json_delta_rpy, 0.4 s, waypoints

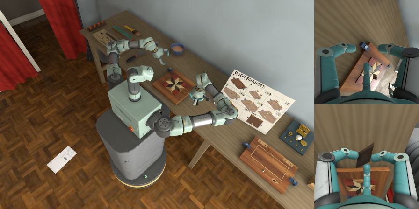R 451 -164 886, 0 -1 -100, -85 53 0, 29, tips 0 -29 133, 16 10 132, -16 10 131. L 557 266 949, 55 -21 -81, 78 -19 59, 57, tips 0 37 138, 31 -18 138, -31 -18 138. Base. Camera -337 -496 1995, 42 38 -83, 71 -70 4

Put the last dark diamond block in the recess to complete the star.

{"right": {"position": {"x": 10.1, "y": 116.1, "z": -2.2}, "rotation": {"roll": 0.2, "pitch": -0.2, "yaw": 4.9}, "grip": 0.10, "thumb": {"thumb_x": 0.0, "thumb_y": 10.2, "thumb_z": -5.8}, "index": {"index_x": 0.0, "index_y": -7.0, "index_z": -2.0}, "middle": {"middle_x": 1.2, "middle_y": -6.7, "middle_z": -2.2}}, "left": {"position": {"x": 13.8, "y": 38.7, "z": -0.2}, "rotation": {"roll": -4.0, "pitch": -6.9, "yaw": 1.0}, "thumb": {"thumb_x": 0.0, "thumb_y": 0.5, "thumb_z": 0.6}, "index": {"index_x": -0.1, "index_y": -0.3, "index_z": -0.5}, "middle": {"middle_x": 0.1, "middle_y": -0.3, "middle_z": 0.0}}}
